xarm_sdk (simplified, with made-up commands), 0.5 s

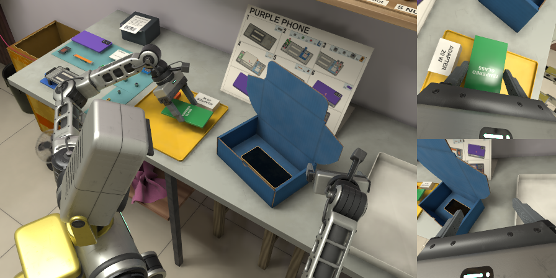R 614 -159 168, 55 63 -56, 75 -66 0, 110. L 446 322 60, 33 -47 -82, -83 -56 0, 78. Base. Camera 25 -558 973, 34 59 -73, 87 -49 1
right.set_servo_cartesian([613.9, -159.0, 167.8, 179.8, -56.1, 49.2])
right.set_gripper_position(850)
left.set_servo_cartesian([446.3, 322.2, 60.1, -179.8, -35.0, -55.7])
left.set_gripper_position(601)
base.move(0.0, 0.0, 0.0)

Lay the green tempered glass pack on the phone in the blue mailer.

right.set_servo_cartesian([614.1, -159.3, 167.0, 179.8, -56.0, 49.1])
left.set_servo_cartesian([482.5, 237.7, 107.3, -180.0, -34.7, -62.1])
left.set_gripper_position(591)
